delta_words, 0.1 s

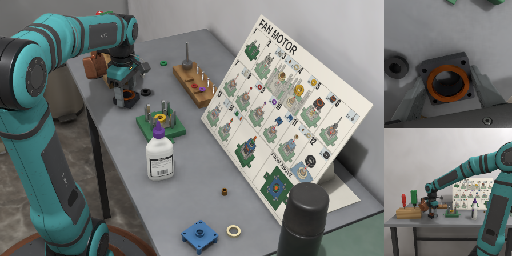R -195 867 1236, 0 100 0, -42 0 -91, 60. Camera 889, 0 62 78, 100 0 0

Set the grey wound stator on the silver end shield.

R right 7 up 26 near 9 cw 3 close 13
